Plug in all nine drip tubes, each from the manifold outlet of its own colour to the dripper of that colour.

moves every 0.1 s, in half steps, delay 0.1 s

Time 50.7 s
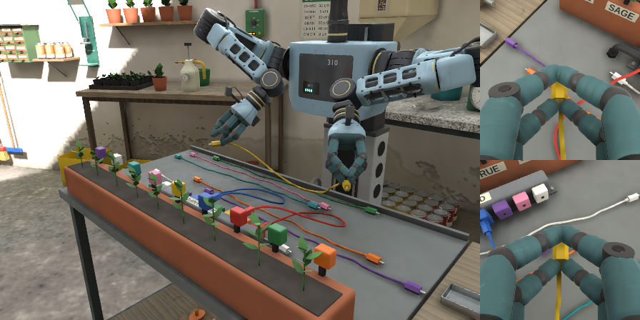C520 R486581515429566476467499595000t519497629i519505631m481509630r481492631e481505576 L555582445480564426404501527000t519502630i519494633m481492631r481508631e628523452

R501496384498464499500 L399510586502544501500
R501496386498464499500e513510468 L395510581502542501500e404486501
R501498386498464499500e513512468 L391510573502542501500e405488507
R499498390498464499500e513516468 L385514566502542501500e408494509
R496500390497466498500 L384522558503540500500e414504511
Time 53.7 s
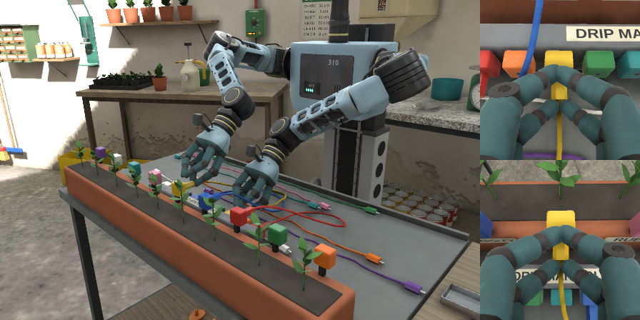C520 R471587458447567448430500571000t519497629i519505631m481509630r481492631e488523556 L501607457446565447430500572000t519502630i519494633m481492631r481508631e589533456

R477508481 L479506478
Rr500546453 L480506479
R485506490 L486504485
R492504497 L495502494
R500502503 L500500500
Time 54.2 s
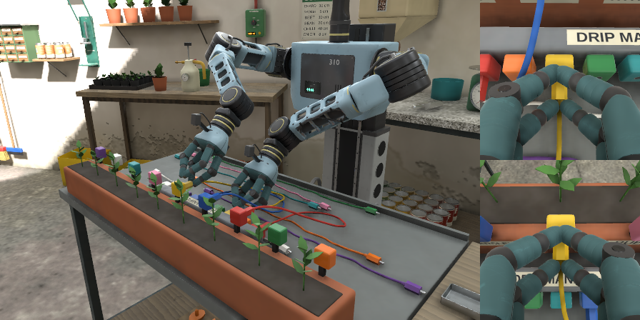C520 R471587458447568448430500571000t519497629i519505631m481509630r481493631e488523556 L501607456446566448430500572000t519502630i519494633m481492631r481508631e589532456

R504500508e498482506 L505498506
R506500509 L505498506
L505498506
hold
hold
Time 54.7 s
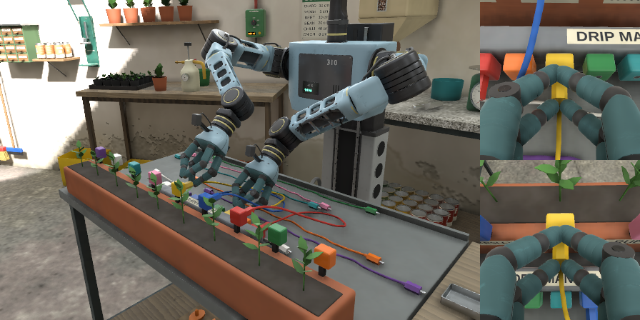C520 R471587458447567448430500571000t519497629i519505631m481509630r481492631e487520557 L501607457445565447430500572000t519502630i519494633m481492631r481508631e589532455

hold
R502498504t500527479i500457457m500457461r500543459 L500498503t500471477i500547452m500544459r500456459
R500498503t500510492i500476481m500476483r500524482 L499498502t500489491i500527478m500525482r500475482
Rt500486501i500508498m500505499r500494498 Lt500514500i500493496m500495498r500506498
R504496505t500478502i500522500m500518501r500482500 L502496504t500522501i500479498m500482500r500518500
